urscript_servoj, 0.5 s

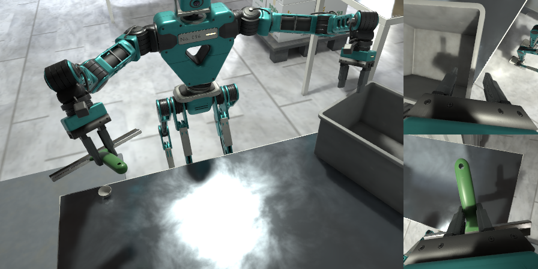R joints 94 37 -44 44 -113 97 -23, 643 -383 1103, 46 21 -86, 42 -91 0, 28. L joints 73 70 -46 89 -92 99 -54, 484 418 1011, 28 -17 -94, -92 -33 -21, 60. Torso joints 128. Camera 1256 -281 1671, -72 17 -67, 27 96 -6
servoj([1.6401, 0.6460, -0.7619, 0.7722, -1.9769, 1.6896, -0.4073]) # right
rq_move(178) # right
servoj([1.2744, 1.2187, -0.8113, 1.5586, -1.5981, 1.7228, -0.9500]) # left
rq_move(92) # left
set_torso([0.128])

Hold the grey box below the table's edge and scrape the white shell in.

servoj([1.6401, 0.6467, -0.7614, 0.7748, -1.9763, 1.6906, -0.4063]) # right
rq_move(255) # right
servoj([1.1399, 1.1948, -0.8586, 1.5640, -1.6478, 1.5515, -0.9503]) # left
